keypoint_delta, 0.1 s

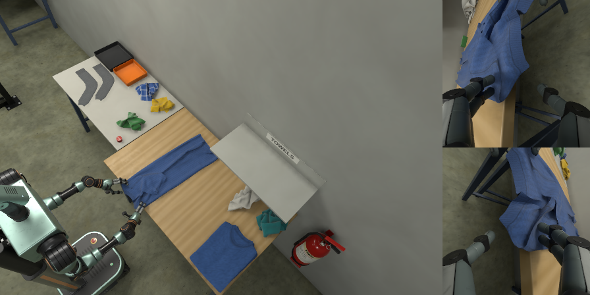R -337 1958 654, 12 58 81, 48 -74 47, 71, tips 0 -44 145, 12 43 146, -12 45 146. L -464 1958 794, 81 57 9, -47 75 -47, 71, tips 0 44 146, 12 -43 146, -12 -45 147. Base. Camera 1944, 9 86 50, 99 -10 0

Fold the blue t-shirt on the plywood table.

R498501494502496502498503497i500500500m500494500 L495501496501496502497503498t500500500i500500500m500506499 B500500500
